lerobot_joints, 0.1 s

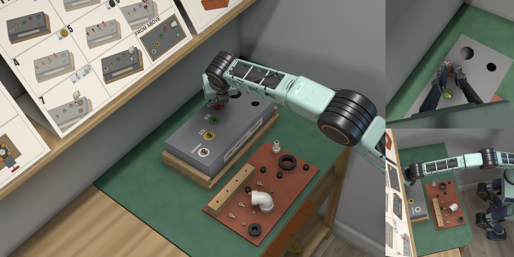R joints -37 51 -28 56 0 52 45, 754 198 921, 49 -20 -85, -38 -93 0, 17. Torso joints 228. Base. Camera -160 704 1871, 64 -28 -71, -49 -87 -10
{"j1.pos": -36.6, "j2.pos": 51.1, "j3.pos": -28.3, "j4.pos": 56.4, "j5.pos": -0.3, "j6.pos": 52.4, "j7.pos": 44.6, "grip.pos": 12, "t1.pos": 228.1, "forward.pos": 0.0, "left.pos": 0.0, "turn_left.pos": 0.0}

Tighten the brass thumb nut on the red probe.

{"j1.pos": -30.5, "j2.pos": 44.6, "j3.pos": -19.2, "j4.pos": 65.9, "j5.pos": 0.7, "j6.pos": 41.7, "j7.pos": 24.1, "grip.pos": 18, "t1.pos": 228.0, "forward.pos": 0.0, "left.pos": 0.0, "turn_left.pos": 0.0}
